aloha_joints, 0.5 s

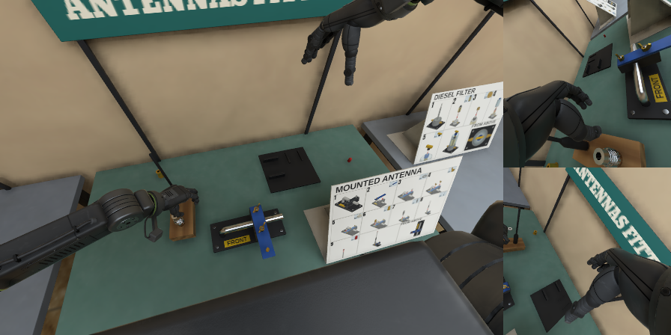R joints 141 71 -110 120 -77 72 -154, 440 -242 519, 0 1 -100, 91 42 0, 81, tips 13 -10 103, 18 89 104, 3 90 105, -11 90 102, -24 88 86. L joints 43 59 -75 124 45 -41 16, 402 113 156, 5 -7 -100, -59 81 -9, 39, tips 13 -13 104, 20 -64 105, 5 -66 105, -8 -34 55, -18 -33 50. Torso joints 910. Base. Head -14 55. Camera 123 -18 710, 56 -14 -82, -24 -97 0
[0.749, 1.030, -1.310, 2.169, 0.783, -0.708, 0.283, 0.49, 0.013, -0.013, 0.104, 0.020, -0.064, 0.105, 0.005, -0.066, 0.105, -0.008, -0.034, 0.055, -0.018, -0.033, 0.050, 2.457, 1.233, -1.927, 2.092, -1.348, 1.257, -2.696, 1.00, 0.013, -0.010, 0.103, 0.018, 0.089, 0.104, 0.003, 0.090, 0.105, -0.011, 0.090, 0.102, -0.024, 0.088, 0.086, 0.910, 0.000, 0.000, 0.000, -0.243, 0.958]

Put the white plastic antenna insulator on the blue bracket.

[0.868, 1.197, -1.361, 1.845, 1.556, -0.581, -0.553, 0.47, 0.013, -0.014, 0.104, 0.020, -0.065, 0.105, 0.005, -0.065, 0.105, -0.008, -0.034, 0.056, -0.018, -0.033, 0.050, 2.456, 1.232, -1.928, 2.090, -1.348, 1.257, -2.696, 1.00, 0.013, -0.010, 0.103, 0.018, 0.089, 0.104, 0.003, 0.090, 0.105, -0.011, 0.090, 0.102, -0.024, 0.088, 0.086, 0.910, 0.000, 0.000, 0.000, -0.242, 0.958]
